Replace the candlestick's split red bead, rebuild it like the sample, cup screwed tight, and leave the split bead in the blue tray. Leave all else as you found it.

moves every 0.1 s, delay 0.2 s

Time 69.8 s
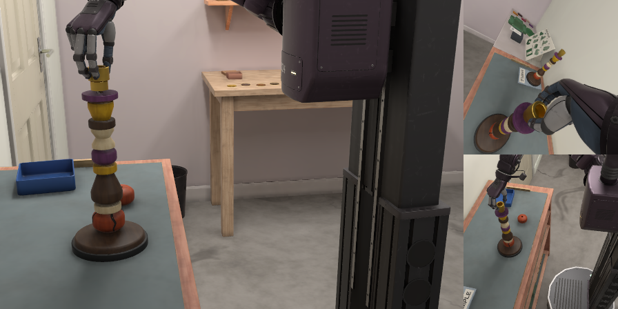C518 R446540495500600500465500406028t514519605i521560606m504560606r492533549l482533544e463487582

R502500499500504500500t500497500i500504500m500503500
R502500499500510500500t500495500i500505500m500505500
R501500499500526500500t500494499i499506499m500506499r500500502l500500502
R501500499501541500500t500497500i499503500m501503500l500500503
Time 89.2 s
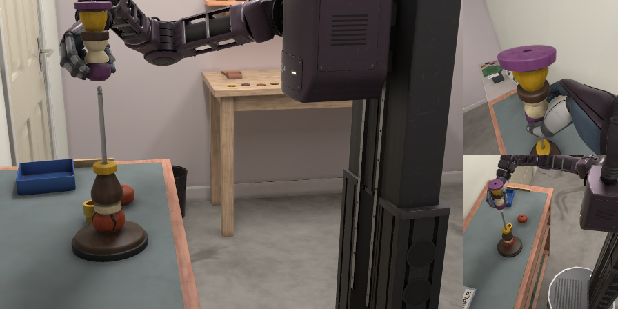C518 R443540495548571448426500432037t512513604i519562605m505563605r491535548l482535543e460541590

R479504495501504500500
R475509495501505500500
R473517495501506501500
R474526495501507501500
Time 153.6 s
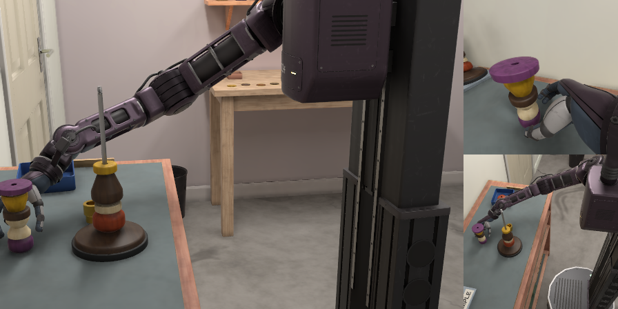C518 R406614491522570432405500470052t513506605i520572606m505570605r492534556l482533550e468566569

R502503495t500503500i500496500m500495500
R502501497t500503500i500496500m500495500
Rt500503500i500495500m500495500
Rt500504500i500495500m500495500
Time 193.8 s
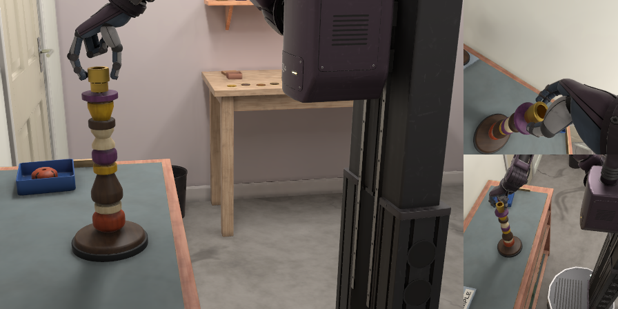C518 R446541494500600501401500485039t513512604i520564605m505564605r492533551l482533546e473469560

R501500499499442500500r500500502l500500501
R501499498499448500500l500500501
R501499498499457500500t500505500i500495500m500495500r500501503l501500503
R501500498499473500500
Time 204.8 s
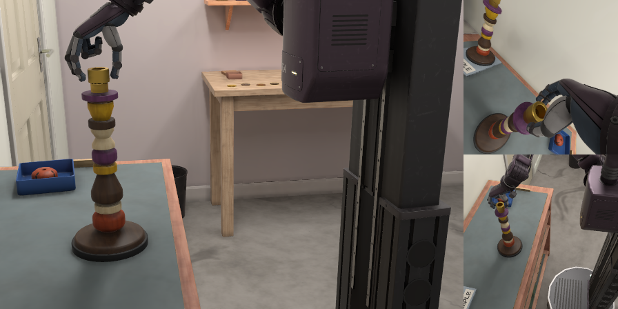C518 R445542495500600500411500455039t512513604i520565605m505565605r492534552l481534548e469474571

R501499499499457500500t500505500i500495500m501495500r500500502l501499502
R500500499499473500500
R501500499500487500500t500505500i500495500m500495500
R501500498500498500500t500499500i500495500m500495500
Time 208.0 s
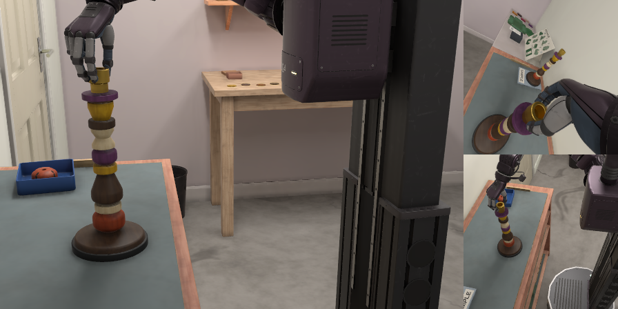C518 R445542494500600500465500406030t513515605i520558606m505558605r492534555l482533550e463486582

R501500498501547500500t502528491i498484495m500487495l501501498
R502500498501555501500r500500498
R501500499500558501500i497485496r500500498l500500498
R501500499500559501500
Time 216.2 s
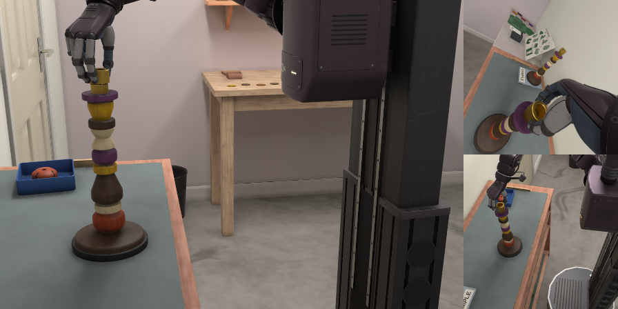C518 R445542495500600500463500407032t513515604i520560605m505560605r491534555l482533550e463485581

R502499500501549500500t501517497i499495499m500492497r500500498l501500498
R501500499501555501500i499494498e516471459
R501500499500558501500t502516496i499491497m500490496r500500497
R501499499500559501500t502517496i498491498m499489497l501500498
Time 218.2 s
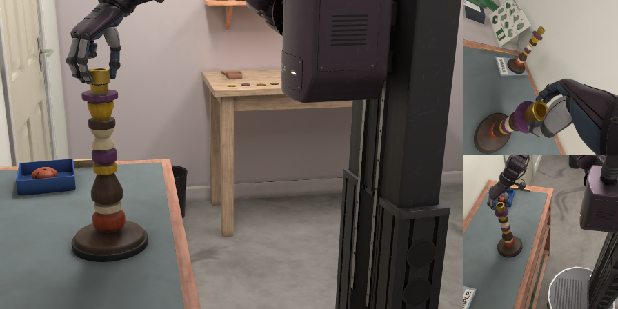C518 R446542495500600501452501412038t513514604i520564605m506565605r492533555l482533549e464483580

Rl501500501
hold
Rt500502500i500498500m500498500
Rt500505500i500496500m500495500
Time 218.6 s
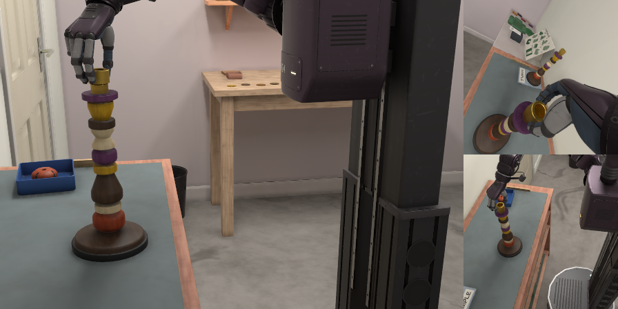C518 R446542494500600500465500406039t513514604i520564605m506565605r492533555l482533550e463487582

R500500499501501500500
R501500499501502500500t500499500i500496500m500495500
R501499498500503500500i500496500m500495500
R501500498500515500500i500496500m500499500
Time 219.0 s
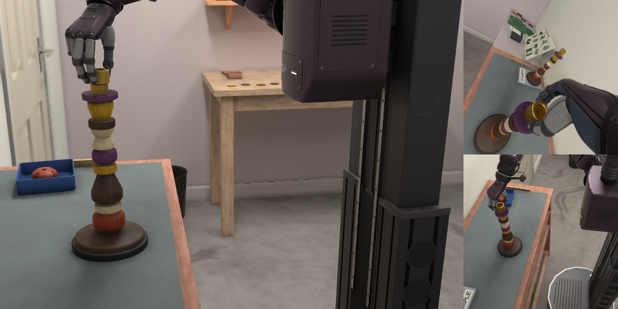C518 R445542495500600500464500407033t513516604i520561605m506561605r492533555l482533550e463486581

R501501499501533500500t501509499i500499500m500498499l500500499e513471484
R502500500501542501500t501519497i499494499m499493497r500501498l500500498
R502500499500538501500t502528493i499489497m499488495r500500497
R501500499499532501500t503525493i498487496m499487495l501500498
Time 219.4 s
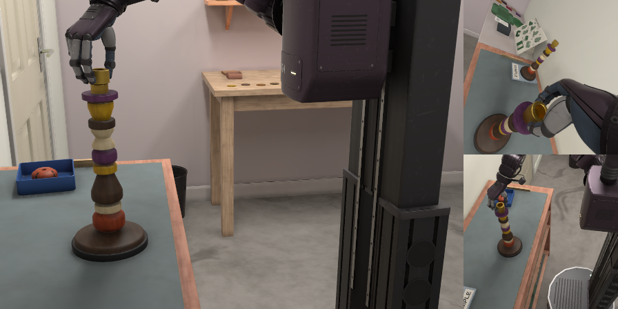C518 R445543495501600501438501422031t512515604i520559605m506559605r492533555l482533550e467477576

R501501499500529500500t505526492i498486496m500485495r500500498l501500498
R501500499500529500500r500500498
R501500499500528500500r500500498l500500498
R502501499500528500500r500500498l500500498e508491473
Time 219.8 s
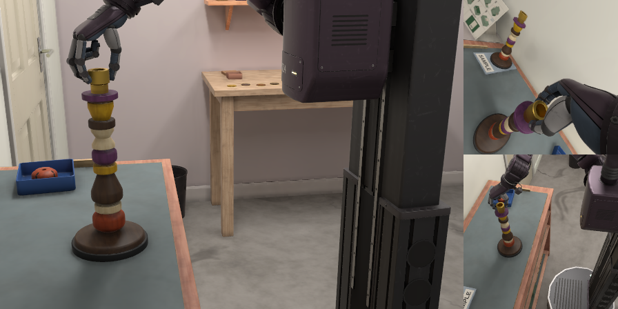C518 R445543495500600500409500458028t512517604i520558605m505558605r492533552l483533547e470473567

R502501498500529500500
R502500498501529500500r500501498l500501498
R502500498501528500500
R502501498500527500500e513494471
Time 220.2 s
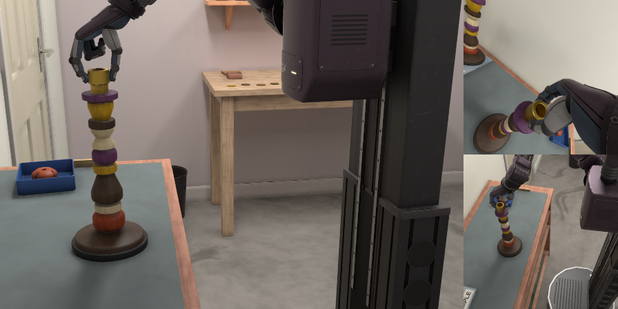C518 R445543495500600500400500503028t512518604i520559605m506558605r492534550l482533545e473470556

R502501498500528500500e515493470
R502500498500524500500t502516496i499491498m499491497
R501499498t500503500i500498500m500498500
R501498498500501500500t500498500i500502500m500501500
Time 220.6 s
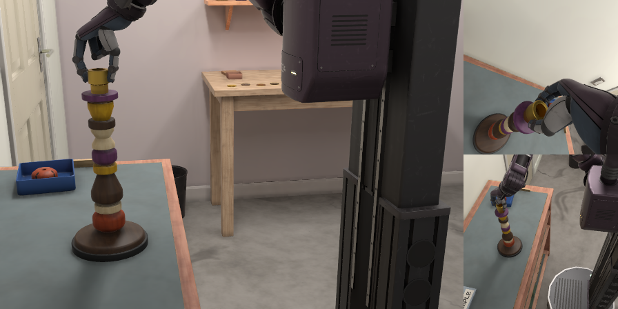C518 R446543495500600500407500536028t512518604i520559605m506559605r492534549l482534544e478468545

R502498498500496500500t501496500i500504500m501504500
R502499499500486500500t501495500i500506500m500506500r500500501l500500501
R501500499500467499500t501497500m500506499r500500503l500499503
R500500499500450499500t501499500i500502500m500503499r500499503e483507548
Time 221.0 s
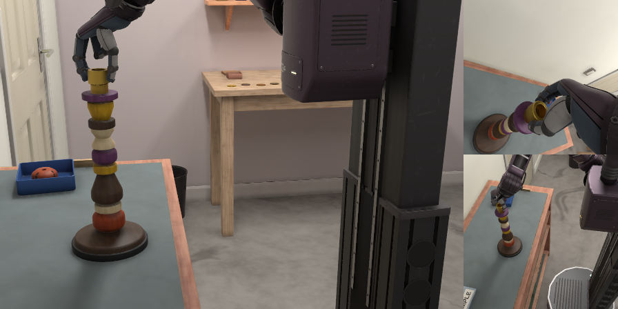C518 R446542495500600500408500538035t512515604i520562605m506562606r492534549l482534544e477468547

R500500501499443499500r500499503
R500500501499442500500t500501500m500499500r500499502l500500501
R501500500499442500500r500500502l500500501
R502499498500442500500r500500502l500500501
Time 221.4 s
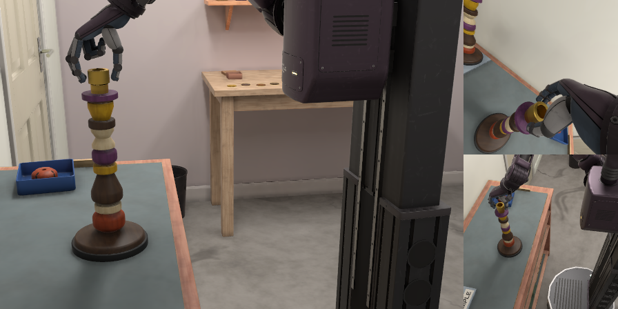C518 R445542495501600500404501471040t513513604i520565605m506566605r492533552l482533547e470472567

R501499498499446500500l500500501
R500499498499457500500l501500501
R500500499499477500500r500501502l501500502
R501500499499492500500r500501501
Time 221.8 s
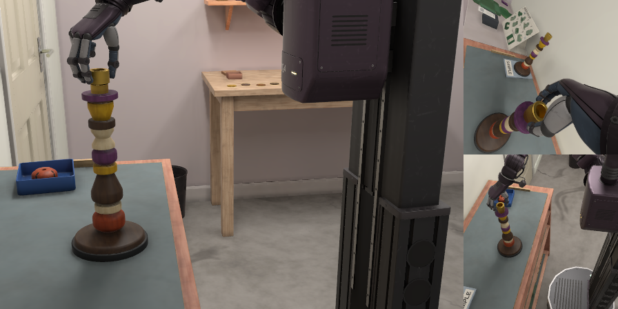C518 R446542495500600500453500412039t513513604i520565605m505565605r492533554l482533548e464484581

hold
hold
R501500499501501500500t500505500i500495500m500495500
R501500499501502500500
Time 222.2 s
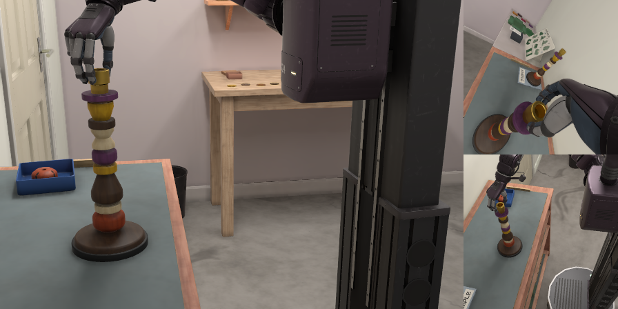C518 R445542494500600499465500406039t513513604i520565605m505565605r492534555l483533550e463486582

R501500499500502500500t500505500i500495500m500495500e502494498
R501500499500504500500t500499500i500494500m500495500e503493498
R501500499500513500500i500494500m500495500
R501501499500522500500t500505499i499497499m500498499
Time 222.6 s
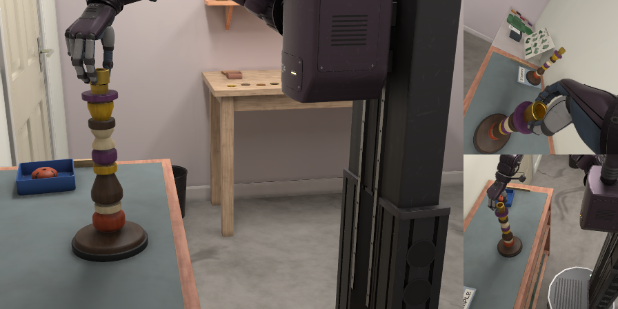C518 R445542495500600500463500407032t512516605i520560606m505560605r492534555l483533550e464484581

R501501499501527500500t502518497i499494498m500495498r500500498l500500499
R502501500501529500500t503528493i498491497m499491496l500500498
R501501499500529501500t504529492i498488497m499489496r500500497
R501501499500529500500t504528491i498486496m499487495l501500498
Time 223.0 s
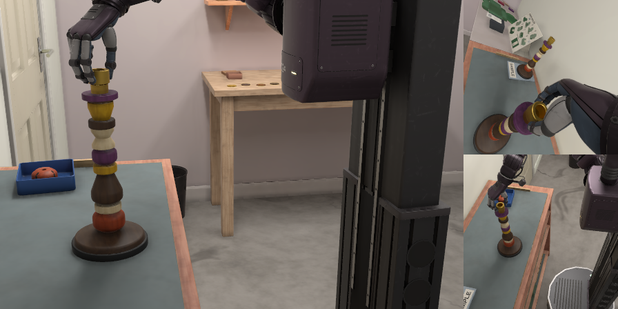C518 R445543495500600500436501423030t512516604i520558605m505559605r492534554l482533549e467477576

R501501499500528500500r500500498l501500498
R501501499500528500500i498485496r500500498e508487475
R501501499501529500500r500500498l500500498
R501501498501529500500e505495474
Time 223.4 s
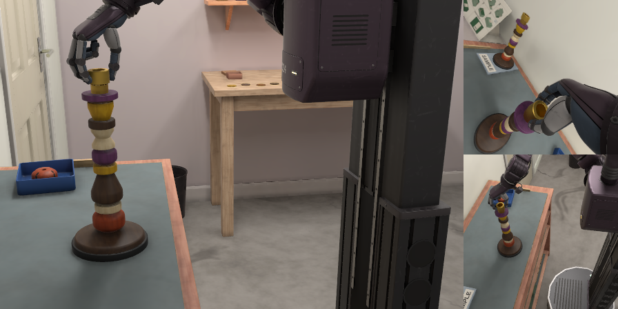C518 R445543495500600500411500454028t512518604i520559605m504559605r492534552l483533547e470472567

R501501498500529500500t503527491r499500498l500500498
R501501499500528500500
R501501499500528500500
R501501499501528500500r500501498l500501499e510496472
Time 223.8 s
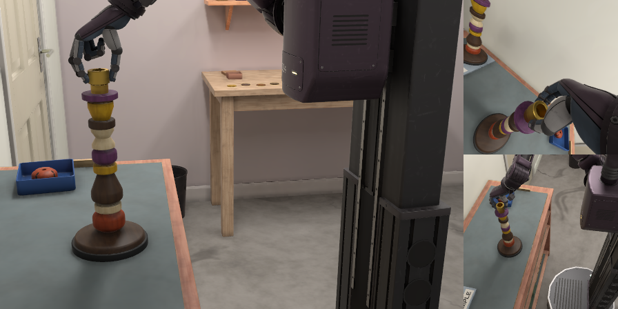C518 R445543495500600500400500499028t512518604i520559605m504559605r492534549l482533544e473470557

R501501499501529500500e514493470
R502500499500526500500t503521494i499489497m501490497r500501499
R501499499500516500500t501507499i500496499m500497499r500500501l500499500
R501499499500504499500t500499500i500501500m500501500
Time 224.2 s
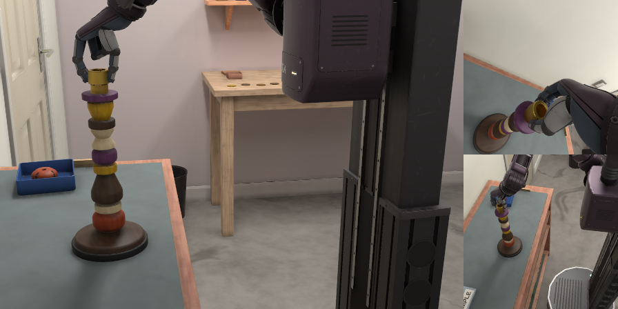C518 R445543495500600500406499534028t511518604i520559605m504559605r492534548l482534544e477468546

R501499499500497499500t501497500i499503500m499503500r500499501
R501499499500491500500t501495500i499505500m499504500
R501499499500473500500i499506500m500505500r500499503l500500501
R501499499500454500500t501498500i500504500m501503500l500500503
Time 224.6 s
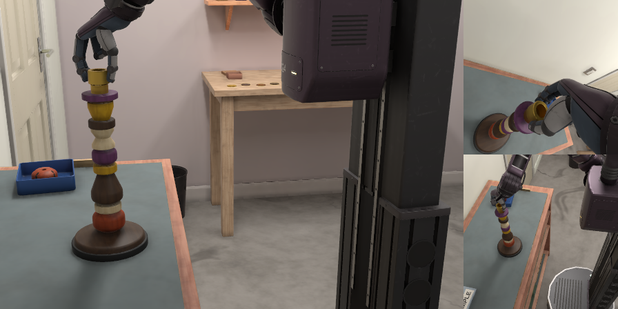C518 R445542495500600500408500539033t511515604i520561605m504561605r492534549l482533544e477469546

R501500501499444500500t501500500i500501500e481511555
R501500501499442499500t501501500r500500502
R501500500499441499500r500500502l501500501
R501499499499442500500l501500501
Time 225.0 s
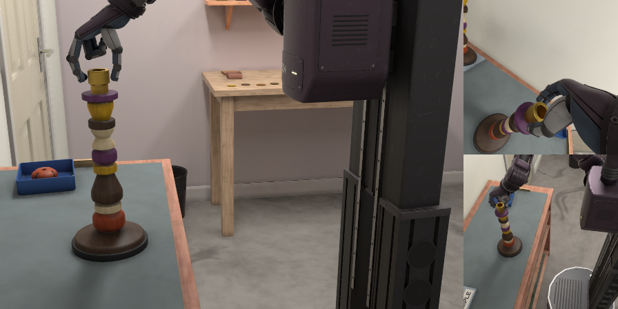C518 R446542495501600501406501466040t512513604i520565605m505565605r492533552l482533546e470472565

R501499498499446500500r500500502l500500501
R500499498499452500500l500500501
R500500498499470500500l500500501
R500500499499488501500r500501501l500500501
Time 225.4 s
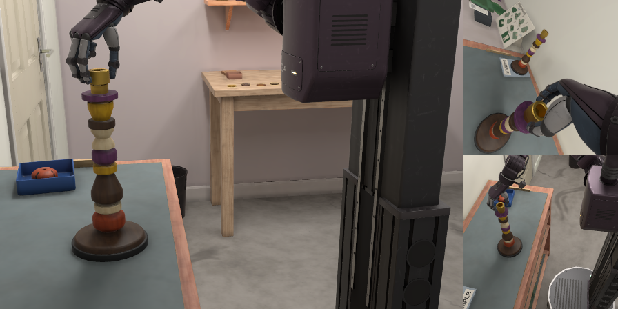C518 R446542495501600501455501411039t513513604i520565606m505565605r492533554l482533548e464484580

Rl500500501
Rl500500502
Rt500505500i500495500m500495500
R501500499501501500500
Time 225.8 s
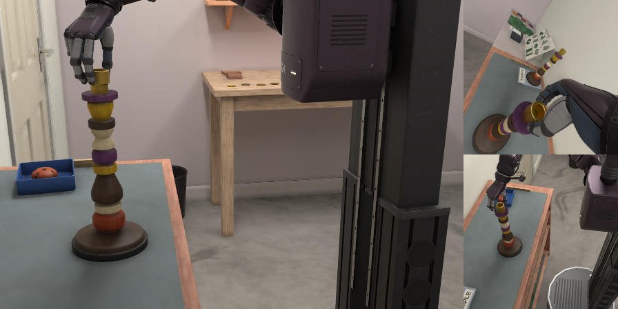C518 R445542494500600500465500406039t513513604i520565605m505565605r492534555l482533549e463487582

R501500499501502500500t500502500i500494500m500495500
R502500499500502500500t500499500i500494500m500495500e502495498
R502500499500504500500i500499500m500495500
R501500499500513500500m500497500
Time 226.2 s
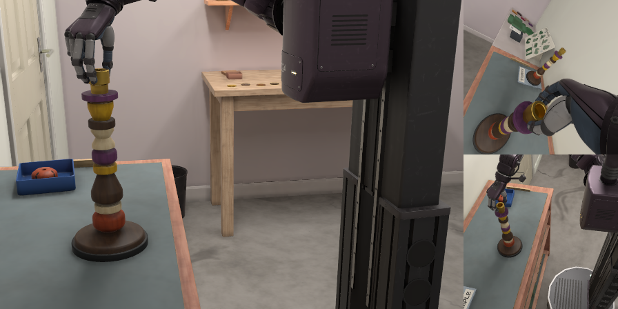C518 R445542495500600500463500407032t513515605i520560606m505560605r492534555l482533550e463486581

R501501500500522500500t501512498i500495498m500496498l500500499
R502501500500527500500t502522495i499489497m500492496r500500498l501500498
R502501499501528500500
R502501499501529500500t503520495i498489497m500491496r500500497l501500498
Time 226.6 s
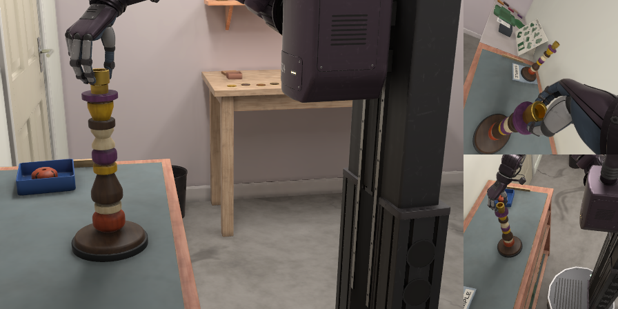C518 R445543495500600500440500420029t511516604i520558605m505558605r492534555l482533549e466480578

R501500499500529500500t505522494i498488497m500489496l501500498e509484478
R501500499500529500500t505524494i498487497r500500498
R502500499500529500500t506526492i498486496m499488495r500500498l500500498
R502500499500528500500m499488496r500500498l500500498
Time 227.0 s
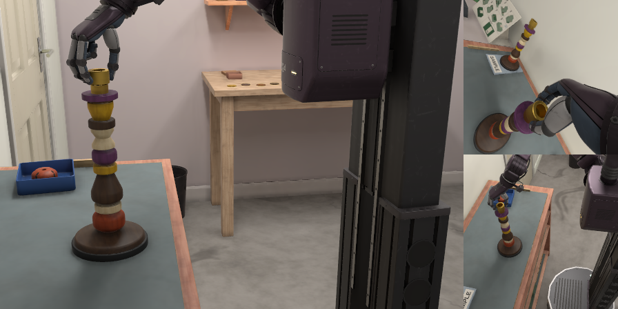C518 R445543495500600500416500446028t511517604i520558605m506558605r492534552l483533547e469473570

R502500499500527500500t507526492r500500498
R502500499501521500500r500500498l500500498
R502500499501515500500
R502500499500511500500
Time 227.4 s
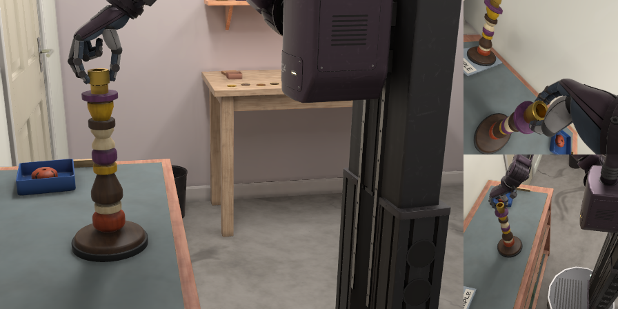C518 R445543495500600500402500481028t510518604i520558605m505558605r492534550l483533545e472471561

R502500499500509500500t508525492m500487495r499501499l500501499
R502500499500509500500
R502500498500510500500
R502500498500510500500
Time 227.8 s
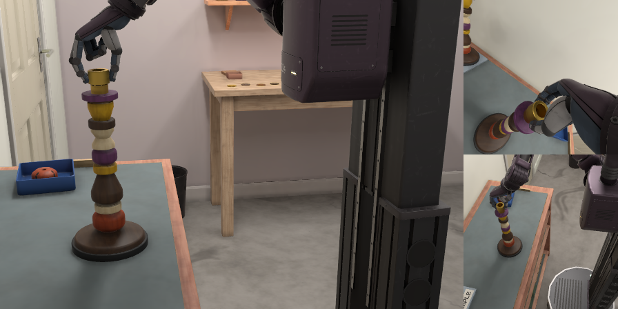C518 R445543495500600500400500497028t511518604i520558605m505558605r492534548l482533544e472470557

R502500498501510500500t508525492r500501499l500501500
R502500498501510500500
R501500498500498500500
hold
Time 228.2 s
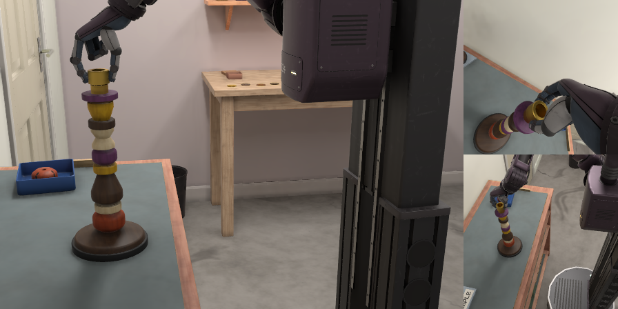C518 R445543495500600500401500511028t511518604i521558605m505558605r491535548l482534543e473470553

hold
R502500498
hold
R502500498500501500500
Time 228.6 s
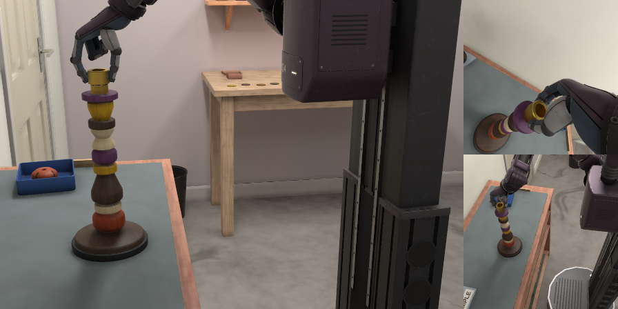C518 R445543495500600500400500507028t512517604i520558605m505558605r491535548l482535543e473470555

R502500497500507500500
R502500496500510500500
R502500497500507500500t508526492i497485495r500501499
hold
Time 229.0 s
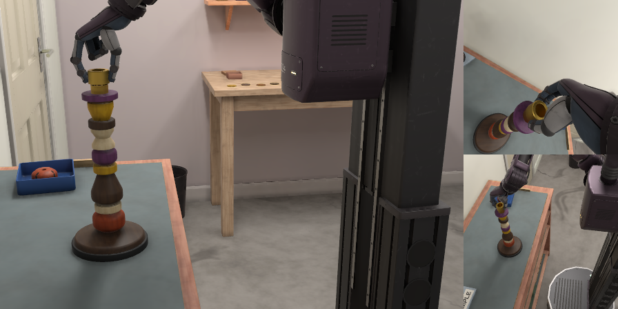C518 R445543495500600500401500513028t511517604i520558605m505558605r491535548l482535543e473470553

hold
hold
R501500497t507518496i499490498m499492497
Rt502504500i500498500m500498500
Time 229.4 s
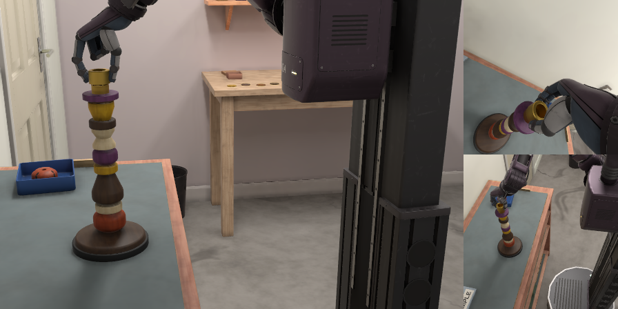C518 R446543495500600500401500517029t511517604i520558605m505558605r491536547l482535543e473470552

Rt500499500i500502500m500501500
Rt500497500i500504500m501503500
Rt501494500i500507500m500506500r500500501l500500501
Rt502484500i500516500m500518500r500499504
Rt502488500r500499503l500499504
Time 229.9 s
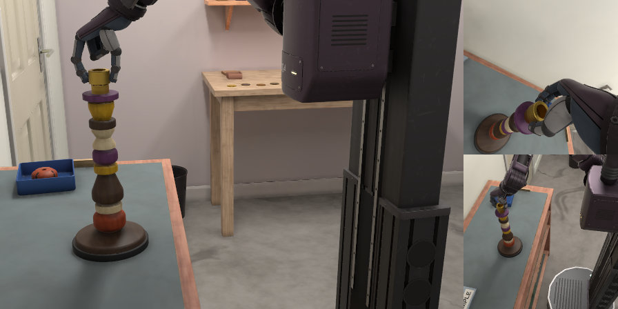C518 R446543494500600500401500517039t511512604i520564605m505563605r492536547l482535544e473470552

Rt501493500i500509500m500510500r500498505l500499503
Rr500500503
Rm500499500r500501503l501499503
Rr500500502
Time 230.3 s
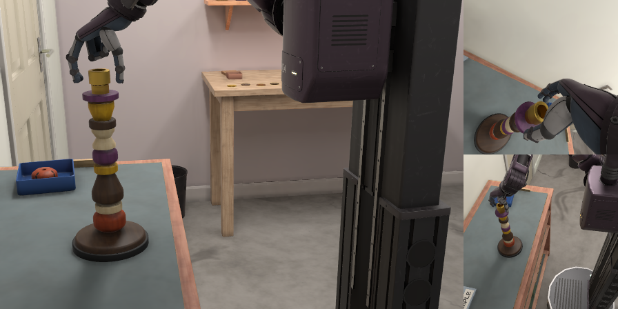C518 R446543494500600500401500517061t512502605i520576606m505577606r492534552l481534547e473470552

hold
R501497500l500500501
R501493500r500499501l500500501
R501487499e507492501
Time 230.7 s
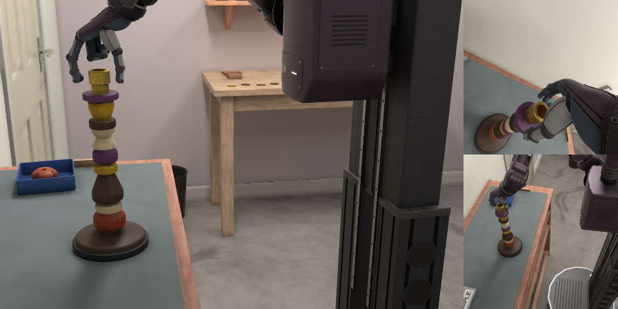C518 R446542494500600500401500517061t512503605i520576606m505576606r492534554l482533549e473470552

R503478499e516483500
R509471498e519480501
R520473496e522480499
R529479494e527479494
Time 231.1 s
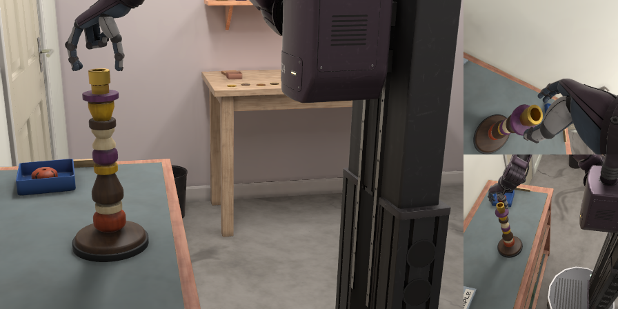C518 R448533494500600500401500517061t512503605i520576606m505576606r492534555l482533550e479465553

R534487493e526482492
R532493493
R523497495
R513498497
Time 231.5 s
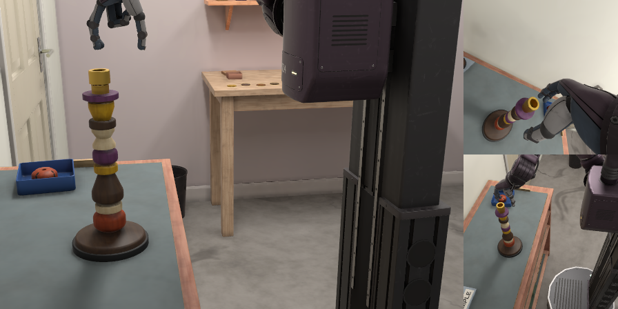C518 R459528492500600500401500517061t512503605i520576606m505576606r492534555l482533550e488457551

R506499499
R503500499
hold
hold
